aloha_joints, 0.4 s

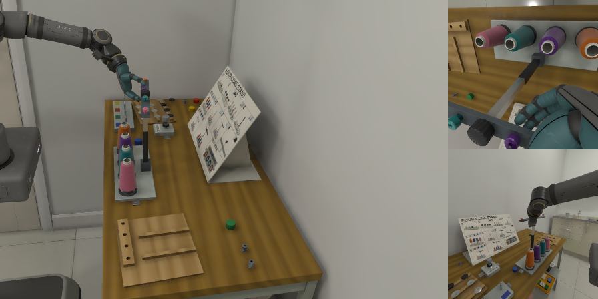R joints -95 55 -77 97 2 51 -102, 496 146 277, 71 -71 0, 0 0 -100, 30, tips 13 18 104, 18 61 105, 4 60 105. Torso joints 528. Base. Camera 414 -1036 780, 25 82 -51, 97 -24 10
[-1.664, 0.960, -1.344, 1.689, 0.032, 0.895, -1.776, 0.38, 0.013, 0.018, 0.104, 0.018, 0.061, 0.105, 0.004, 0.060, 0.105, 0.528, 0.000, 0.000, 0.000]

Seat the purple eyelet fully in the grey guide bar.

[-1.654, 0.960, -1.341, 1.678, 0.031, 0.898, -1.780, 0.23, 0.013, 0.026, 0.103, 0.018, 0.054, 0.105, 0.004, 0.055, 0.105, 0.528, 0.000, 0.000, 0.000]
